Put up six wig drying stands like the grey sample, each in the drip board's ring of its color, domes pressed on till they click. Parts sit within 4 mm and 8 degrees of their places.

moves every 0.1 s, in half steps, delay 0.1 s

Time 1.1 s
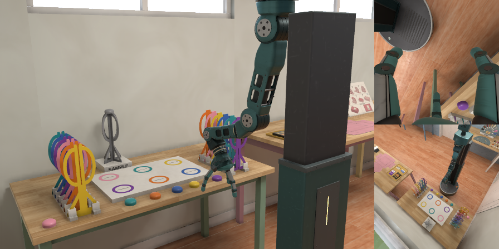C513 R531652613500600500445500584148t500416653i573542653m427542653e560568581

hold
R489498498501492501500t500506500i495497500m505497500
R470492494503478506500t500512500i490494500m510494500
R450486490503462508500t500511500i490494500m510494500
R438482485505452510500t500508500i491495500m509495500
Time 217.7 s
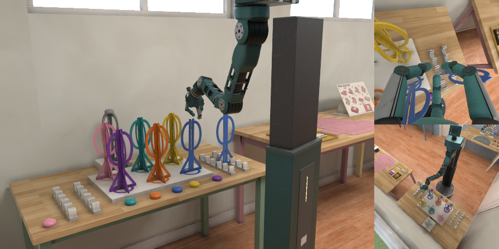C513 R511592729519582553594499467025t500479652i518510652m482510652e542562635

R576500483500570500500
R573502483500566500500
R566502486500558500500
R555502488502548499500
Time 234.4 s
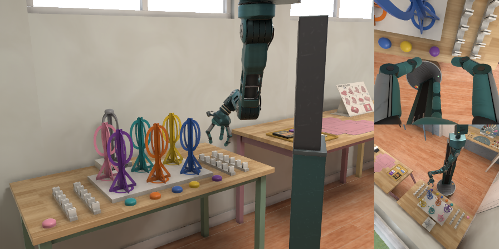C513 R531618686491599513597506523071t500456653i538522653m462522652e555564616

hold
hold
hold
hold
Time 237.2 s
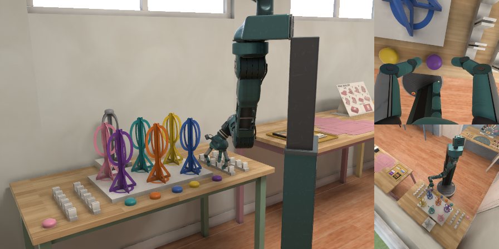C513 R531650687491599513598506521071t500456653i538522653m462522652e554596618

R495540493479494486500
R497534495486496491500
R499520496493498495500
hold
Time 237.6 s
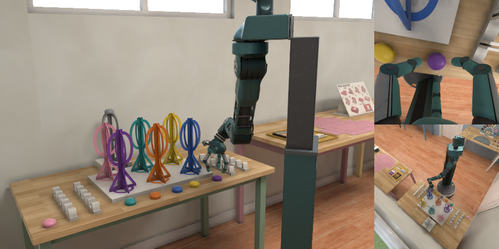C513 R530658685500600500597500524071t500456653i538522653m462522652e552594624

hold
R502528500t500503500i498499500m502499500
R502554500t500509500i493496500m507496500
R502554500t500513500i490494500m510494500
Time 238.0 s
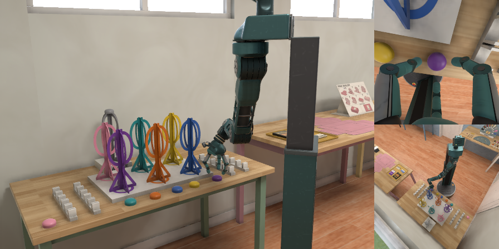C513 R530662685500600500597500524069t500458653i537521653m463521653e552593624

R502536500t500513500i489494500m511494500
R502518500t500512500i489494500m511494500
Rt500503499i497498499m503498499
Rt500509496i490494496m510494496
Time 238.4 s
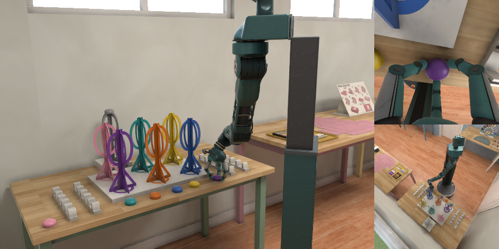C513 R530667685500600500597500524049t500469654i529517653m471517653e552592626

Rt500515493i482490492m517490492
Rt500516493i481489491m519489491
Ri481489492
Rm518489492
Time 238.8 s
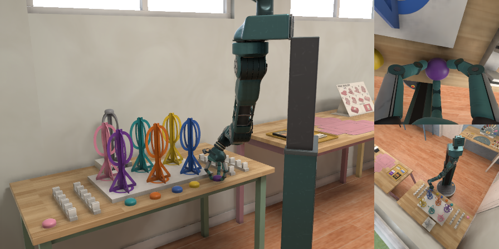C513 R530667685500600500597500524047t500469652i528516652m472516652e552593625

Ri482489493
R500502498
R500482498
R499458496
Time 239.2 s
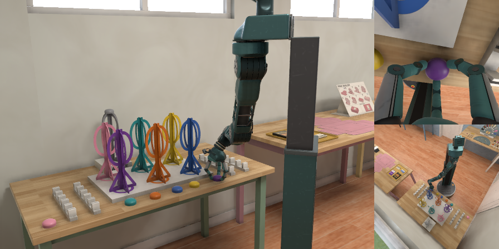C513 R530666685500600500597500524047t500469652i528516652m472516652e552593625

R500432488500506502500
R497416476501512504500
R495406462501514506500
R489402453501514506500
